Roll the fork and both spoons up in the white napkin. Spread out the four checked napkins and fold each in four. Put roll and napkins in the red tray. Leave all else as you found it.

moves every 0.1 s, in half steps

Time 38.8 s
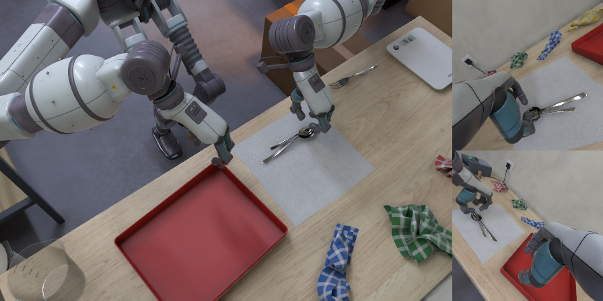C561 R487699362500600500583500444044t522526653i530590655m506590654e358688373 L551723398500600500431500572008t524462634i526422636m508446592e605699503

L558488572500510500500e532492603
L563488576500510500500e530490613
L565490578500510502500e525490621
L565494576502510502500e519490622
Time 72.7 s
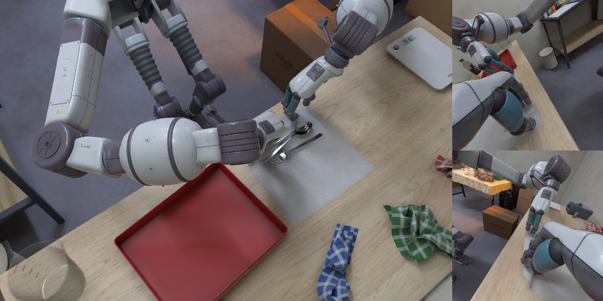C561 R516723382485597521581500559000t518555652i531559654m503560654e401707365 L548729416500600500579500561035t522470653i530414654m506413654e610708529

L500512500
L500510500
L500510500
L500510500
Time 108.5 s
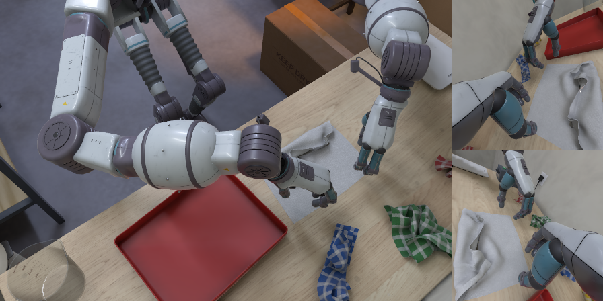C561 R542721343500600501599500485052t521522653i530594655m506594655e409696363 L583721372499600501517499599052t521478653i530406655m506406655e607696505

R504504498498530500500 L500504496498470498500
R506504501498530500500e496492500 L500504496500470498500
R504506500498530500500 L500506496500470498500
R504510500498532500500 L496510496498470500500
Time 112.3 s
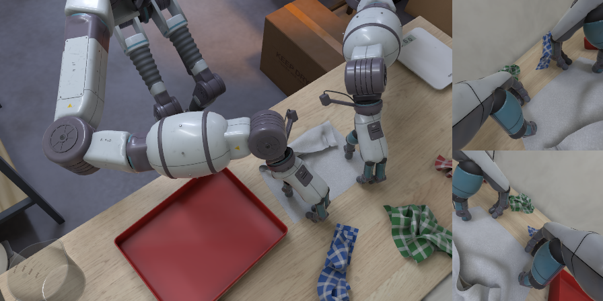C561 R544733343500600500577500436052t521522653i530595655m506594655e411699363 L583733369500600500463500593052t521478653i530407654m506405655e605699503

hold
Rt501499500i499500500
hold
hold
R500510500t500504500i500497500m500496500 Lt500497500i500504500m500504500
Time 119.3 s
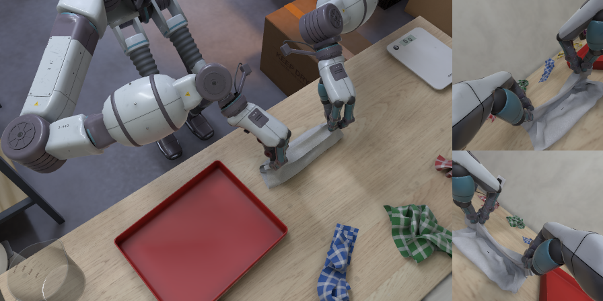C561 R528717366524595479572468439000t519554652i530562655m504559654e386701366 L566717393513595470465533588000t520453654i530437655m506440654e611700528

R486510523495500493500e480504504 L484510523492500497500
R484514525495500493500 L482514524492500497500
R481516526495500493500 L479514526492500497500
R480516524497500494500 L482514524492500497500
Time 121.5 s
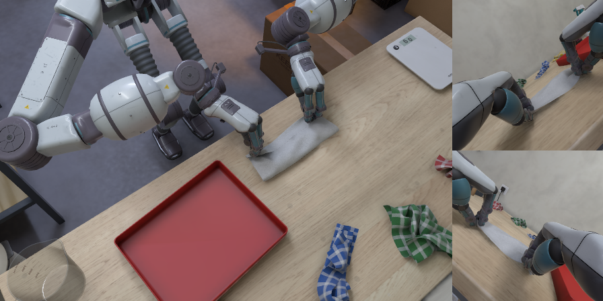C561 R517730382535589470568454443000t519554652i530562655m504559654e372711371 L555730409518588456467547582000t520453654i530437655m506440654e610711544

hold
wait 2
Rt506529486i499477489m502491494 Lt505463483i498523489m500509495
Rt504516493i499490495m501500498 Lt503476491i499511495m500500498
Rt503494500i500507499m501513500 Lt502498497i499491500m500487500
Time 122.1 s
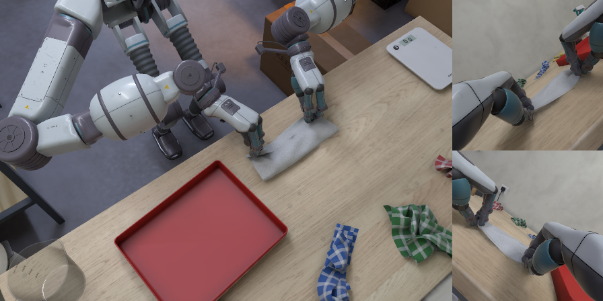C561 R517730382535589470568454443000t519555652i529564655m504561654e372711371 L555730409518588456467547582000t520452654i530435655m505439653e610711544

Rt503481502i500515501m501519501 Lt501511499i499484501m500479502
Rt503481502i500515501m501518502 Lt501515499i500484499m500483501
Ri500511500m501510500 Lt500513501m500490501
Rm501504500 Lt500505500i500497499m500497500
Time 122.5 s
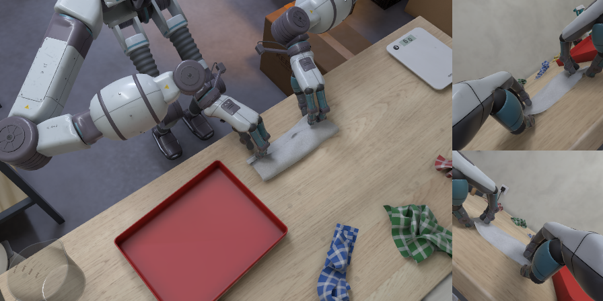C561 R517730382535589470568454443023t521536653i529579655m506580654e372711371 L555730409518588456467547582025t521465653i530419654m506420654e610711544

Rt500499500
Lt500499500
hold
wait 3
R495498506t500498500i500502500m500502500 L495498506t500504500i500497500m500497500
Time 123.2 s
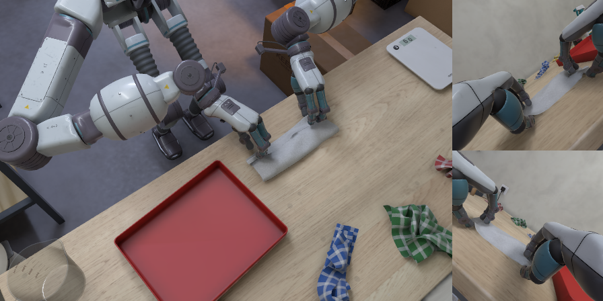C561 R516730382535589470568454443024t521535653i529580654m506580655e372711371 L555730409518588456467547582024t521464653i530419654m505419654e610711544

R491496511t500494500i500506500m500506500 L491496511t500507500i500493500m500493500
R489492515t500491500i500509500m500509500 L489492515t500510500i500490500m500491500
R488490517t500490500i500511500m500510500 L488490517t500511500i500489500m500490500
R491488515t500489500i500511500m500511500 L489488515t500511500i500489500m500489500e504488502
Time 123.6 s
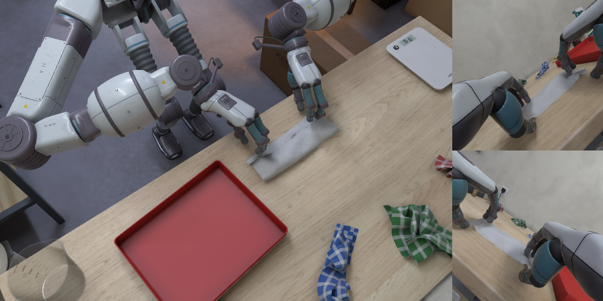C561 R514729385535589470568454443045t521526653i530591654m506591655e371710372 L553728412518588456467547582048t521476653i530407654m505408654e610711545

R491488511t500489500i500511500m500511500 L491488511t500511500i500490500m500489500
R494486503t500489500i500511500m500511500 L499486508502500500500t500510500i500491500m500490500
R496484498502500502500t500489500i500511500m500510500 L507484507504500502500
R497480492503502506500t500489500i500510500m500510500 L517476510508502503500
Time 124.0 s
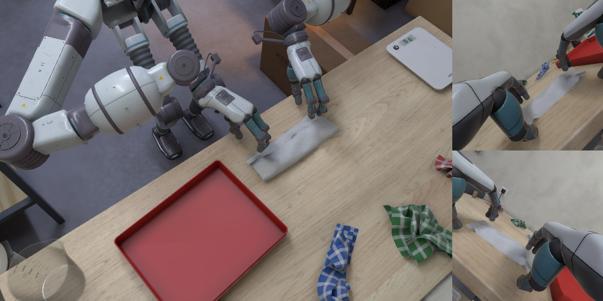C561 R513725385534589471568455442073t521512653i530605655m506605655e371709371 L553725414517589458467546583069t521487653i530397654m505397654e611708545

R493474487507502509500 L527472513510504503500
R492470483509502509500e501464492 L535468517514504505500
R490470479511504511500 L538466520516504505500
R488470477511504513500 L542462522516506505500
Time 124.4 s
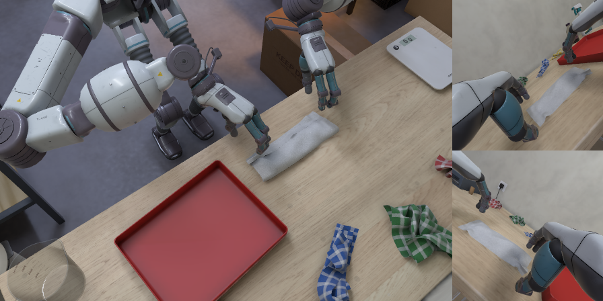C561 R511720382528593475569463438083t521506653i530610654m506610655e371703370 L559720417514593465468538587070t521487653i530397654m505396654e612700551

R488468477513504515500 L546462522517506508500
R488468475513504515500 L546462522517506508500e503454536
R490470477513504515500 L546466522518504506500
R490472477511502513500 L544468522518504506500
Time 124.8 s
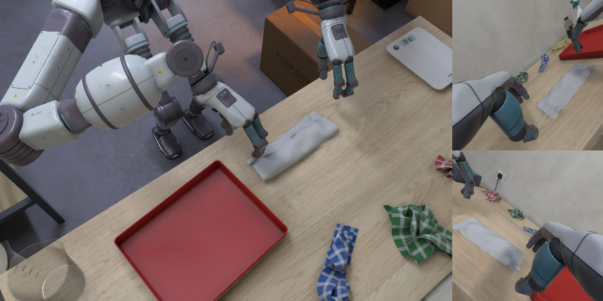C561 R508713377517597485571477433084t521506653i530610654m506610655e373696368 L569711423508597478471523593070t521487653i530397654m505396654e612691558

R490474479511502511500 L540472520516504505500
R492480481509502511500 L533476515514504505500
R495484485507502509500 L525482510510504505500
R499492492 L516488505506502503500
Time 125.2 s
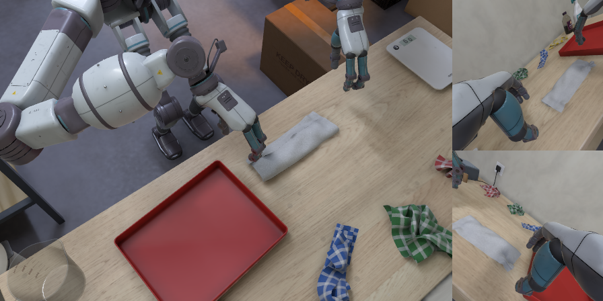C561 R506710374510599491571486431084t521506653i530610654m506610655e374693367 L576707426504599486473514595070t521487653i530397654m505396654e612688561

hold
hold
hold
R514502503500502502500t500503500i500496500m500496500
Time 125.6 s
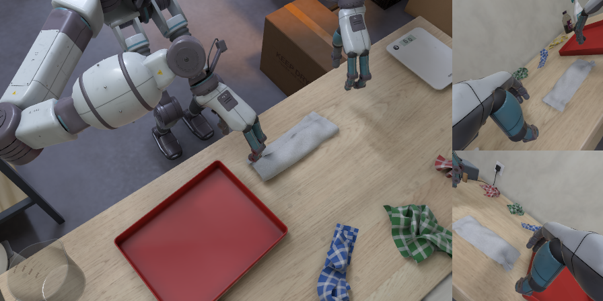C561 R506710374510599491571487431083t521506653i530610654m506610655e375692367 L576707427504599487473514595070t521487653i530397654m505396654e612687561

R529504507502504502500t500506500i500493500m500493500
R543506510504504502500t500509500i500495500m500495500e555498487
R549508511504504504500t500504500i500495500m500495500
R551510513502506504500t500503500i500495500m500495500
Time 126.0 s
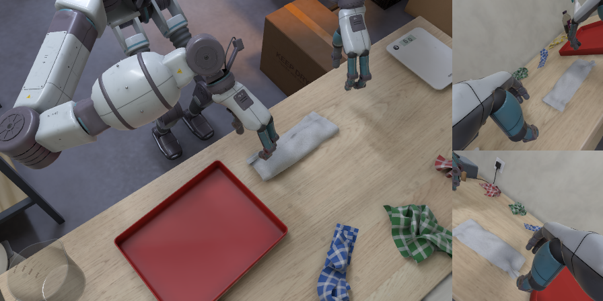C561 R515711376507600493569490429069t521513653i530602654m506603655e385692364 L576707427504599487473514595070t521487653i530397654m505396654e612687561

R555512513502506502500t500503500
R559514514504506504500
R561514514504506504500t500505500i500497500m500498500
R559514514504506504500t500500499i501500500m500499500e575500497
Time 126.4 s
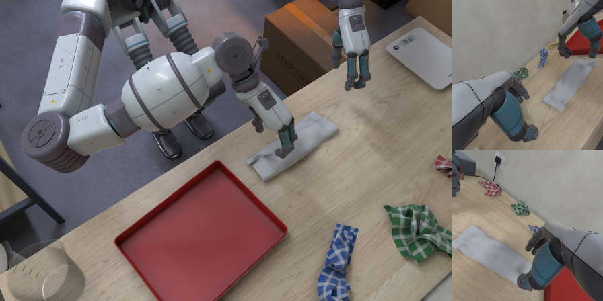C561 R526714379504600495567494426062t521516653i529599654m506599655e402694363 L576707427504599487473514595070t521487653i530397654m505396654e612687561

R555514513504506504500t500501500e566498498
R551516513504504502500t500499500i500501500m500501500e562502502
R547516510504504502500e556506503
R539516508504504502500e550506505
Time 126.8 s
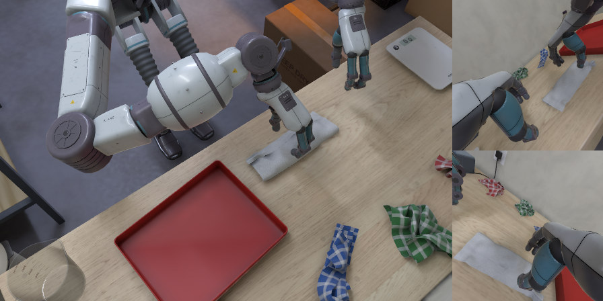C561 R537717381501600498564498423062t521517653i530599654m506599655e415694363 L576707427504599487473514595070t521487653i530397654m505396654e612687561

R534516505504504502500e538504504
R526518504504504502500
R520518502
R516520502502502502500
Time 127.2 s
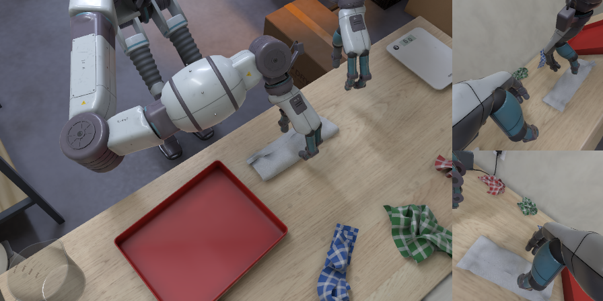C561 R543721382499600501562501421062t521517653i530599654m506600655e422696363 L576707427504599487473514595070t521487653i530397654m505396654e612687561

R512520499502502502500
R510520499502502502500
R506520501
R502518500502500500500
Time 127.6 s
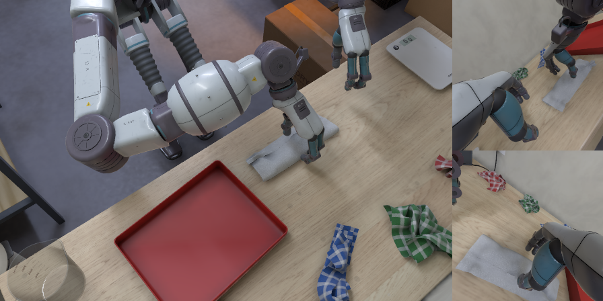C561 R545725382497600502561503421062t521517653i530599654m506600655e424698364 L576707427504599487473514595070t521487653i530397654m505396654e612687561

R500516500
R500516500
R500518500
R500516500
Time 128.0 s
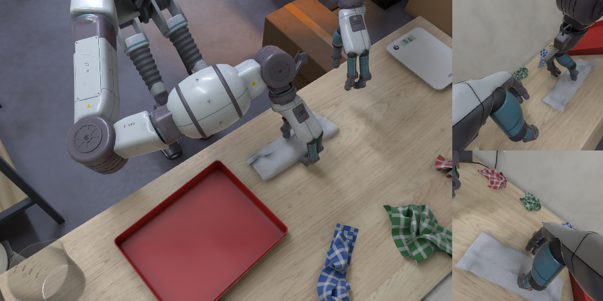C561 R545729382498600503561504421062t521517653i530599654m506600655e424700364 L576707427504599487473514595070t521487653i530397654m505396654e612687561

R500516500
R500514500
R500512500
R500508500
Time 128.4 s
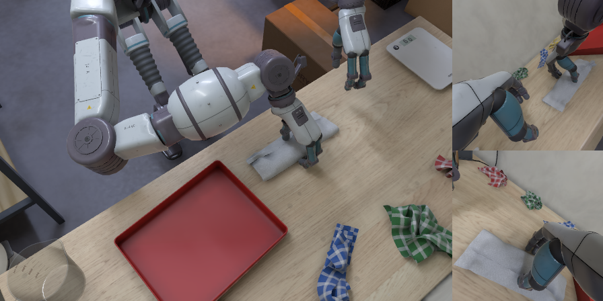C561 R545731382498600503561504421062t521517653i530599654m506600655e423702364 L576707427504599487473514595070t521487653i530397654m505396654e612687561

R500506500
hold
hold
hold
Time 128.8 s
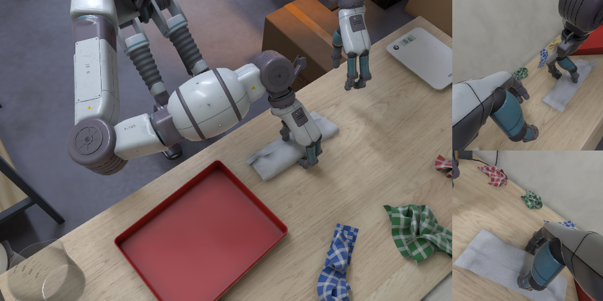C561 R545732382498600503561504421062t521517653i530599654m506600655e423702365 L576707427504599487473514595070t521487653i530397654m505396654e612687561

hold
hold
hold
hold
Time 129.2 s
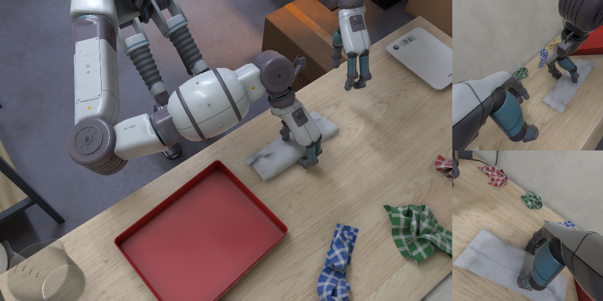C561 R545732382498600503561504421062t521517653i530599654m506600655e423702365 L576707427504599487473514595070t521487653i530397654m505396654e612687561

hold
hold
hold
hold
hold
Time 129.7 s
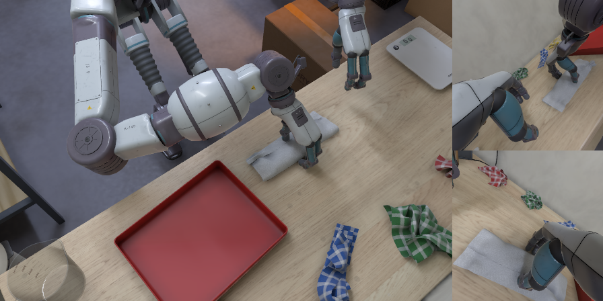C561 R545732382498600503561504421062t521517653i530599654m506600655e423702365 L576707427504599487473514595070t521487653i530397654m505396654e612687561

R498500502t500502500i500498500m500498500
R498500504498500500500t500505500i500495500m500495500
R498502504t500505500m500495500
R496502504t500505500i500495500m500495500e496494498
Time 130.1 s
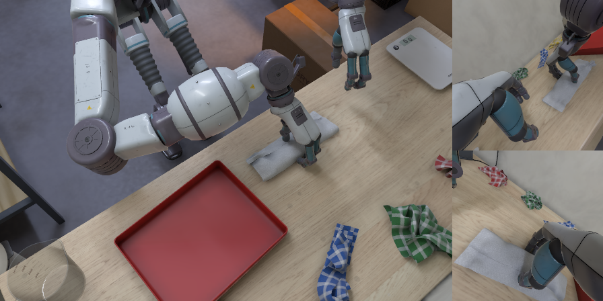C561 R544732383498600502561503421053t521521653i530595655m506595655e423702365 L576707427504599487473514595070t521487653i530397654m505396654e612687561

R495502506t500504500i500495500m500495500
R495500506498500498500t500504500i500495500m500495500
R495500508t500504500i500495500m500495500
R493502507t500504500i500495500m500495500
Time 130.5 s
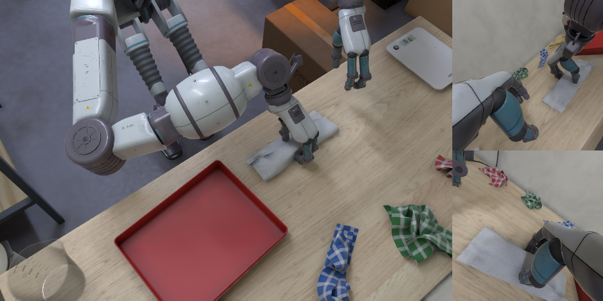C561 R543732384499600501561502421043t522526653i530588655m506589655e422702364 L576707427504599487473514595070t521487653i530397654m505396654e612687561

R493502505t500504500i500495500m500495500
R495502506498500500500t500504500i500495500m500494500
R495500506t500504500i500495500m500494500
R495500506t500505500i500495500m500494500
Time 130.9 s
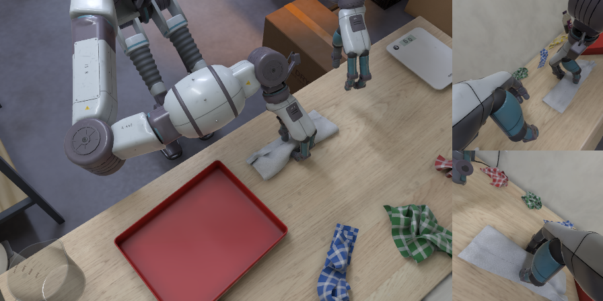C561 R542733385499600500561501421033t522530653i530583655m506583655e421702364 L576707427504599487473514595070t521487653i530397654m505396654e612687561

R496500504500500498500t500505500i500495500m500494500
Rt499505500i500495500m500494500
Rt499506500i500494500m500494499
Rt500506500i500494500m500493500
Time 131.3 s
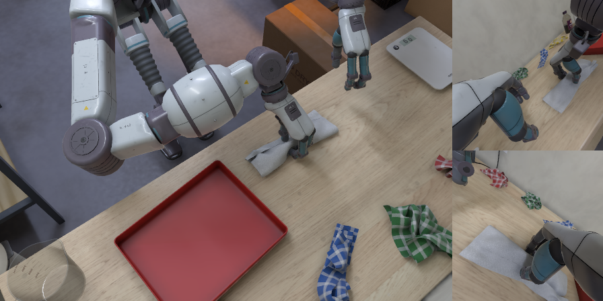C561 R542732386500600500561500421022t521534654i530577655m506576655e420702364 L576707427504599487473514595070t521487653i530397654m505396654e612687561

Rt500507499i500496499m500494499
Rt500502499i500500499m500493499
R500504500t500503499i500498499m500498499
Rt501510498i500494499m500497499
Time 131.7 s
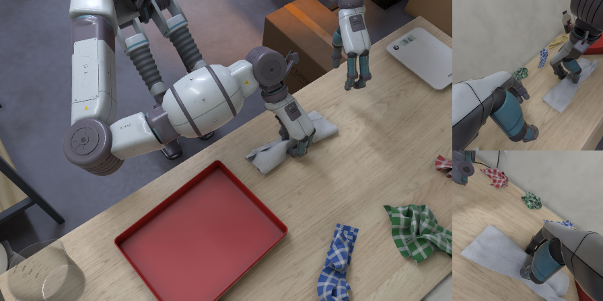C561 R542732386500600500561500421018t521535654i530576654m506571655e421703364 L576707427504599487473514595070t521487653i530397654m505396654e612687561

Rt501515497i500490498m500496498
Rt501515496i500491497m500496498
Rt501510497i500493498
Rt501510497
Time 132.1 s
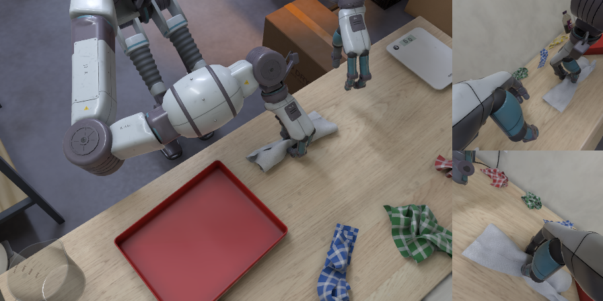C561 R542733386500600500561500421010t522540653i530572654m506570654e421703364 L576707427504599487473514595070t521487653i530397654m505396654e612687561

Rt501511497
hold
Ri500493498m500497499
Rt501512497
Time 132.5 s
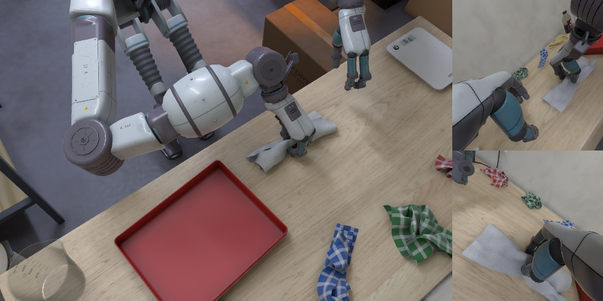C561 R542733386500600500561500421010t522540653i530572654m506570654e421703364 L576707427504599487473514595070t521487653i530397654m505396654e612687561

Rm500496499
Ri499492498
Rt501513496i499492497
Rt501514496i499491497m501495498
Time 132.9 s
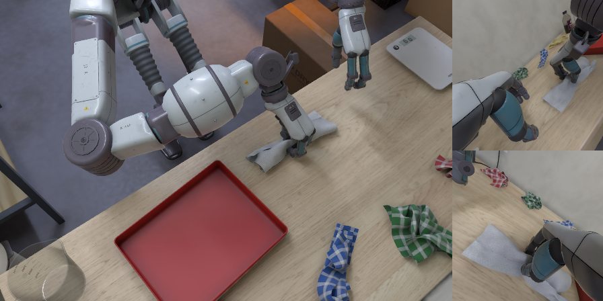C561 R542733386500600500561500421009t522540653i530571654m505569654e421703364 L576707427504599487473514595070t521487653i530397654m505396654e612687561

hold
Rt501515496
Ri500491497
R500498500m500495498
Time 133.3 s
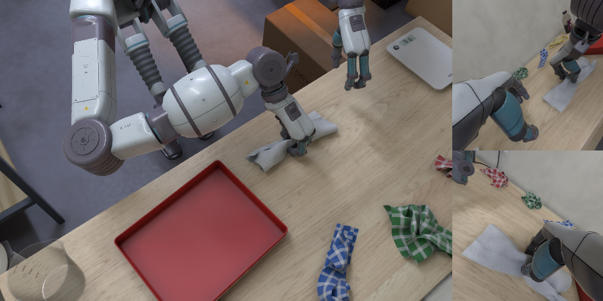C561 R542733386500600500561500421009t522541653i530571654m506569654e421703364 L576707427504599487473514595070t521487653i530397654m505396654e612687561

R500496500t501516495i500490497
R500494500
R500492500t501517495m500495498
R500488500i500490496m500494498
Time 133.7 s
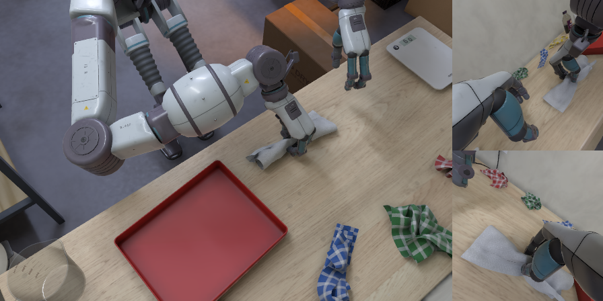C561 R542732386500600500561500421008t522541653i530570654m506568654e421702364 L576707427504599487473514595070t521487653i530397654m505396654e612687561

R500486500t502518495i500489496
R500486500
R500486500t502517495
R500484500m500495498
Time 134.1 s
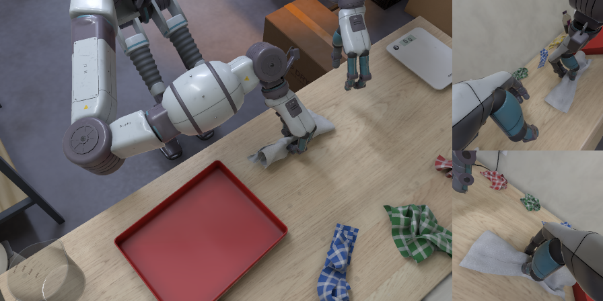C561 R542728386500600500561500421004t521544653i530570654m506567654e421701364 L576707427504599487473514595070t521487653i530397654m505396654e612687561

R500484500i499489496
R500484500
R500484500
R500482500e504484498
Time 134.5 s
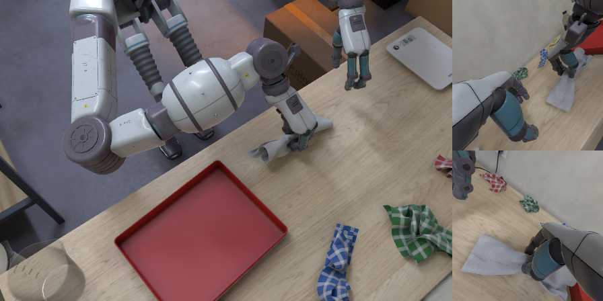C561 R542725386500600500561500421004t521544653i530569654m505567654e422700364 L576707427504599487473514595070t521487653i530397654m505396654e612687561

R500480500
R500478500
R502476500
R502476498t502516495i499490497m501494498
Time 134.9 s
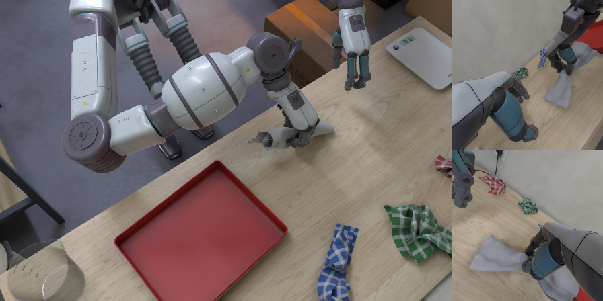C561 R542721386500600500561500421000t521547652i530567653m505565654e422697363 L576707427504599487473514595070t521487653i530397654m505396654e612687561

R502478498m501495498
R500480500i500491497
R500482500t502514495i500490496m500496498
R500484500
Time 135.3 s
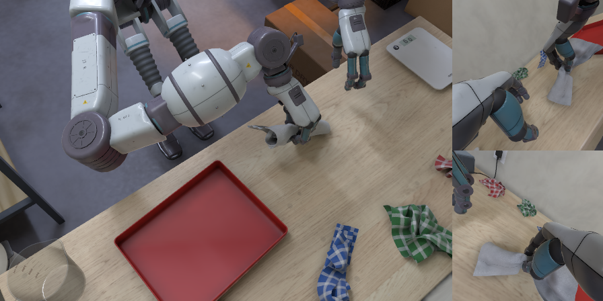C561 R542717385500600500561500421000t521547652i530566654m506564653e423695363 L576707427504599487473514595070t521487653i530397654m505396654e612687561

R500488498
hold
R500498500
R500498500
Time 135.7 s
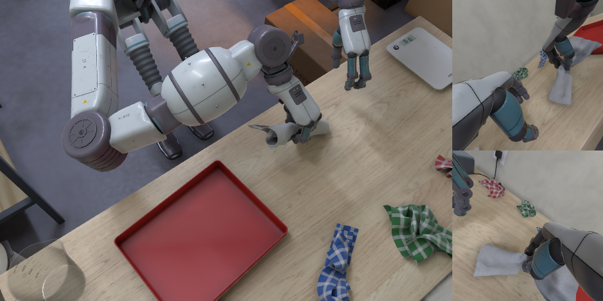C561 R542716385500600500561500421000t521547652i530566654m506564653e424694363 L576707427504599487473514595070t521487653i530397654m505396654e612687561

hold
hold
hold
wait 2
R500504500
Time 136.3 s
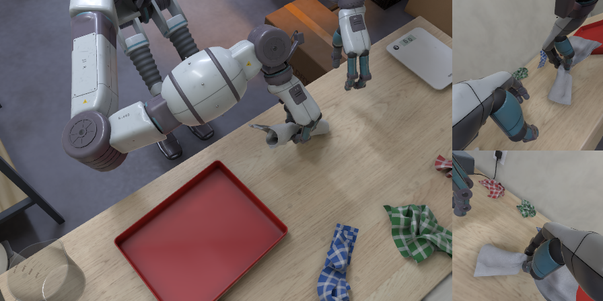C561 R542715385500600500561500421000t521547652i530566654m506564653e424694363 L576707427504599487473514595070t521487653i530397654m505396654e612687561

R498510500
R498514498
R496516498
R496518498e490500499
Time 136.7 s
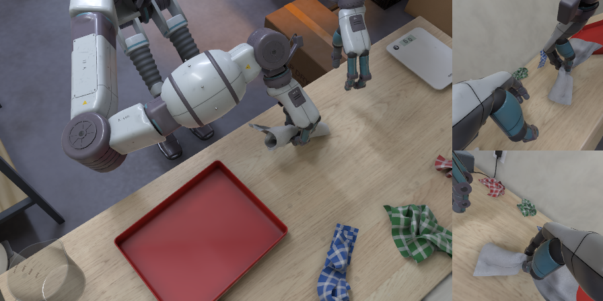C561 R542718385500600500561500421000t521547652i530566654m506564653e423696363 L576707427504599487473514595070t521487653i530397654m505396654e612687561

R496520498e494502501
R496518498
R496520498
R496518498
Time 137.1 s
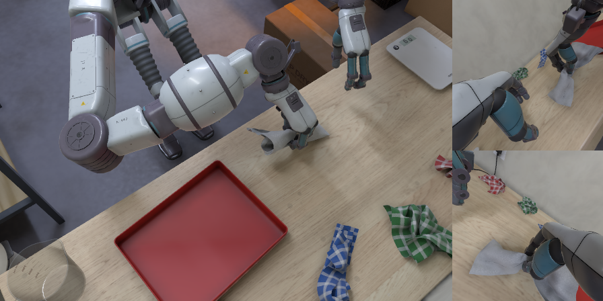C561 R541722385500600500561500421000t521548652i530566654m506564653e421697363 L576707427504599487473514595070t521487653i530397654m505396654e612687561

R496516498
R498516500
R498516500
R498516500
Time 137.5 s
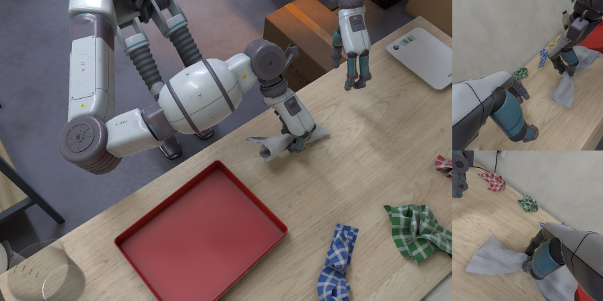C561 R540726384500600500561500421000t521548652i530566654m506564654e420699364 L576707427504599487473514595070t521487653i530397654m505396654e612687561

R498516498t502512496i500492497
R498516498t502509497i500494498m501498499
R498514498498500500500
R498514498
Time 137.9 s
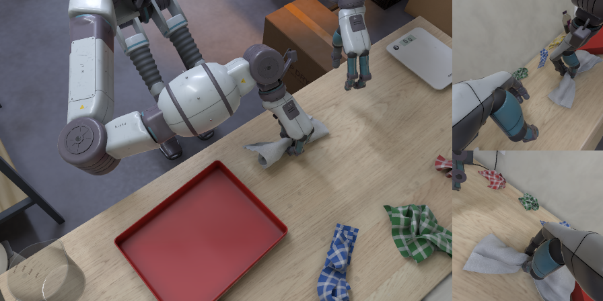C561 R540729384500600500561500421000t521548652i530566654m506565654e418701364 L576707427504599487473514595070t521487653i530397654m505396654e612687561

R498514500
R498512500
R498510498
R498508498
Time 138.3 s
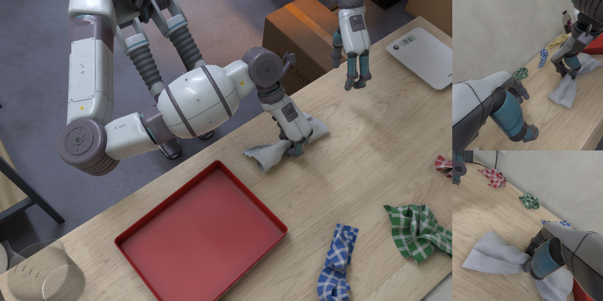C561 R540731384500600500561500421000t521548652i530566654m506565654e418702364 L576707427504599487473514595070t521487653i530397654m505396654e612687561

R498508498t502511497i499493498m500496498
Ri499492497m500496498
Rt502513496i499491497m500495498
Rt503514495i500490496
